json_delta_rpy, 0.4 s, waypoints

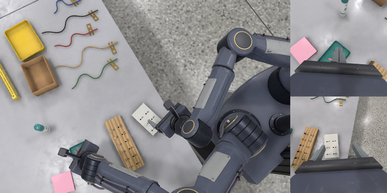R 298 341 103, 58 7 -81, 12 -99 0, 89. L 391 668 45, 49 20 -85, 38 -93 0, 0. Camera 207 480 999, 19 -15 -97, -64 -77 -1

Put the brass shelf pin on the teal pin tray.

{"right": {"position": {"x": 0.1, "y": -0.1, "z": -0.2}}, "left": {"position": {"x": 0.7, "y": -1.6, "z": -15.1}, "rotation": {"roll": -0.1, "pitch": 0.1, "yaw": 0.4}, "grip": 0.13}}
